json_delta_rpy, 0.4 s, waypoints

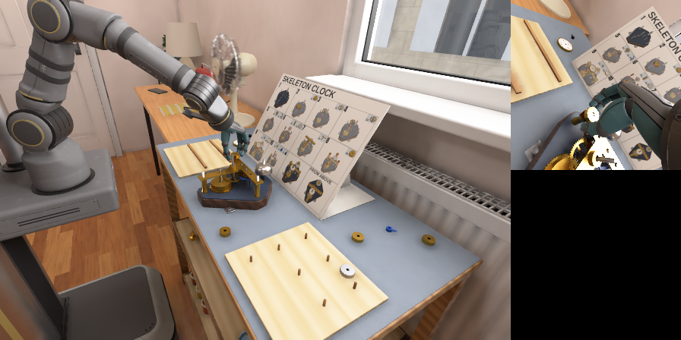R 495 -176 91, -2 -2 -100, 95 31 -2, 30, tips 13 18 105, 20 61 106, 6 61 106. Base. Camera 222 -797 428, 42 76 -50, 88 -48 1

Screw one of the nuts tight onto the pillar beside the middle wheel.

{"arm": {"position": {"x": 0.3, "y": -0.2, "z": 1.4}, "rotation": {"roll": 1.1, "pitch": -0.8, "yaw": 57.3}, "thumb": {"thumb_x": -0.1, "thumb_y": 0.1, "thumb_z": 0.0}, "index": {"index_x": 0.0, "index_y": 0.3, "index_z": 0.0}, "middle": {"middle_x": -0.8, "middle_y": -0.8, "middle_z": -0.4}}, "base": {"forward": 0.0, "left": 0.2, "turn_left": 0.0}}
